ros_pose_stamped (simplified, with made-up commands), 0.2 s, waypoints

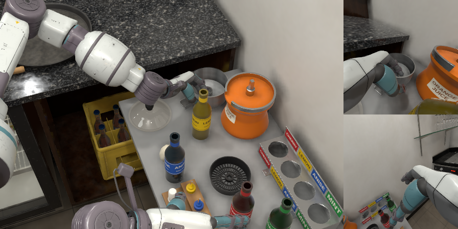R 631 -10 416, 49 56 -66, 82 -56 13, 119, tips 21 -14 152, 30 130 154, 6 130 155. L 710 609 47, 64 -16 -75, -25 -97 0, 29, tips 21 -33 153, 30 -83 154, 6 -83 154. Camera 521 -435 1264, 5 63 -78, 100 -7 0
right_pose: {position: {x: 0.6312, y: -0.0101, z: 0.4157}, orientation: {x: -0.795, y: -0.448, z: -0.386, w: 0.135}}
right_gripper: {position: 0.1190}
right_thumb: {thumb_x: 0.0213, thumb_y: -0.0135, thumb_z: 0.1519}
right_index: {index_x: 0.0299, index_y: 0.1296, index_z: 0.1536}
right_middle: {middle_x: 0.0057, middle_y: 0.1303, middle_z: 0.1545}
left_pose: {position: {x: 0.7102, y: 0.6093, z: 0.0473}, orientation: {x: 0.927, y: -0.116, z: 0.353, w: 0.044}}
left_gripper: {position: 0.0290}
left_thumb: {thumb_x: 0.0211, thumb_y: -0.0333, thumb_z: 0.1532}
left_index: {index_x: 0.0297, index_y: -0.0827, index_z: 0.1542}
left_middle: {middle_x: 0.0059, middle_y: -0.0827, middle_z: 0.1542}

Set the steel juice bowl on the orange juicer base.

right_thumb: {thumb_x: 0.0212, thumb_y: -0.0135, thumb_z: 0.1519}
left_pose: {position: {x: 0.7102, y: 0.6092, z: 0.0474}, orientation: {x: 0.927, y: -0.116, z: 0.353, w: 0.044}}
left_gripper: {position: 0.0213}
left_thumb: {thumb_x: 0.0211, thumb_y: -0.0383, thumb_z: 0.1532}
left_index: {index_x: 0.0297, index_y: -0.0787, index_z: 0.1542}
left_middle: {middle_x: 0.0059, middle_y: -0.0787, middle_z: 0.1542}
